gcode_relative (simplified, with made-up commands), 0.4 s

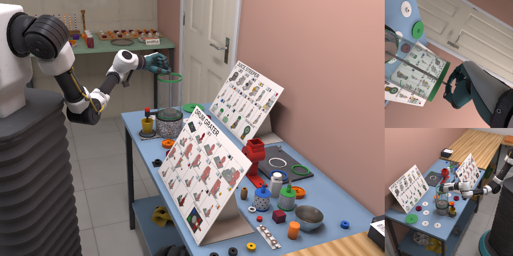R 592 -382 299, 16 -95 -25, 98 17 -3, 0, tips 18 37 106, 19 52 108, 6 45 62, -10 43 55, -22 42 50. Base. Camera -923 -819 822, 87 19 -45, 24 -97 4

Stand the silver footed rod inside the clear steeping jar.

G91 G1 X-2.3 Y1.3 Z-3.4
